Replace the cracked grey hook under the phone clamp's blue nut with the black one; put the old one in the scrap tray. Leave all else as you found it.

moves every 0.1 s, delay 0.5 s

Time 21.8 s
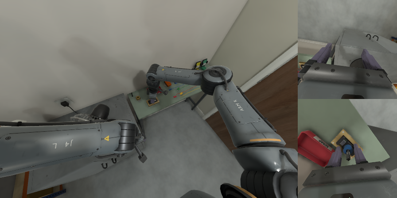C559 R507676350500600500477500403039e566580315 L481652266500600500410500456094e434527244

hold
hold
R500499500500500500461
hold
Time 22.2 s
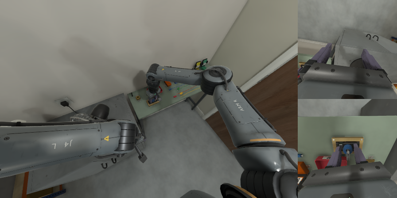C559 R507676350500600500414500449039e566580315 L481652266500600500410500456094e434527243

hold
hold
hold
hold
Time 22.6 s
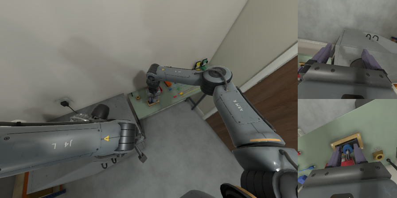C559 R507676350500600500403500474039e566580315 L481652266500600500410500456094e434527243

hold
hold
hold
hold
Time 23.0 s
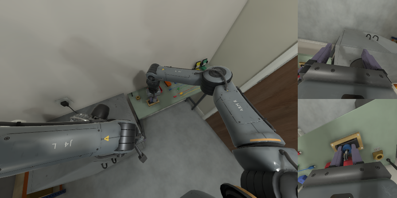C559 R507676350500600500403500475027e566580315 L481652266500600500410500456094e434527243

hold
hold
hold
hold
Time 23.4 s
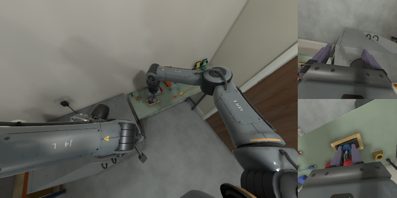C559 R507676350500600500403500475027e566580315 L481652266500600500410500456094e434527243

hold
hold
hold
R500500500500477500500
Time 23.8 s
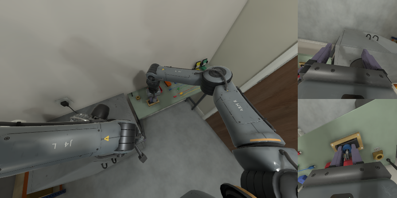C559 R507676350500600500403500475027e566580315 L481652266500600500410500456094e434527243

R500500500500455500500e497490501
R500500500500448500500
R501500500500448500500e496486501
R501500500500447500500
